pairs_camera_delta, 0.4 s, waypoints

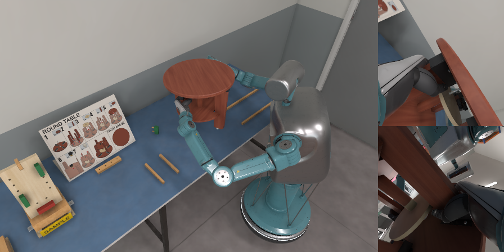R 107 -286 1566, -58 37 -72, 81 28 -51, 12, tips 19 33 124, 22 58 125, 5 63 125. L 2 -170 1443, 52 -74 43, 81 27 -52, 10, tips 13 -36 123, 18 -61 125, 5 -62 127. Base. Camera 1216, 2 -72 -70

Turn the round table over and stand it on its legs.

R: position x=+3 y=+12 z=+8 rotation rx=+4.2 ry=-3.0 rz=+6.2 grip=-12 thumb thumb_x=-1 thumb_y=+29 thumb_z=-12 index index_x=-2 index_y=-15 index_z=-6 middle middle_x=-1 middle_y=-10 middle_z=-4 | L: position x=+1 y=+7 z=+9 rotation rx=+5.0 ry=-3.0 rz=+6.2 grip=-10 thumb thumb_x=+6 thumb_y=-26 thumb_z=-12 index index_x=+2 index_y=+18 index_z=-7 middle middle_x=+0 middle_y=+15 middle_z=-7 | base forward=+0 left=+0 turn_left=+0.0
